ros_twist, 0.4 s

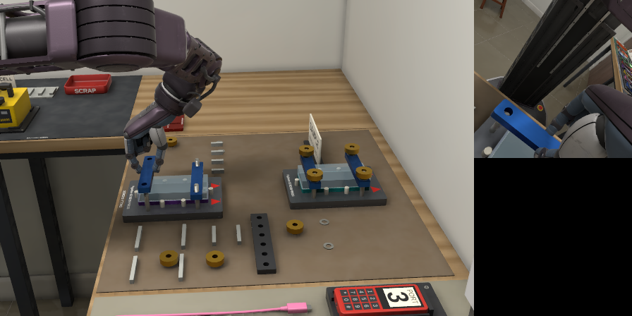R 393 -143 70, 0 -4 -100, -92 40 -1, 7, tips 13 25 104, 13 53 106, 5 38 53, -9 36 47, -18 35 43. Base. Camera 190 -968 537, 36 80 -48, 91 -42 -2

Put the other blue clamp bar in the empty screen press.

twist: {linear: {x: 0.000, y: 0.000, z: -0.021}, angular: {x: 0.00, y: 0.00, z: 0.00}}
gripper: {position: 0.000}
thumb: {thumb_x: 0.000, thumb_y: 0.000, thumb_z: 0.000}
index: {index_x: 0.000, index_y: 0.000, index_z: 0.000}
middle: {middle_x: 0.000, middle_y: 0.000, middle_z: 0.000}
ring: {ring_x: 0.000, ring_y: 0.000, ring_z: 0.000}
little: {little_x: 0.000, little_y: 0.000, little_z: 0.000}
cmd_vel: {linear: {x: 0.000, y: 0.000}, angular: {z: 0.000}}
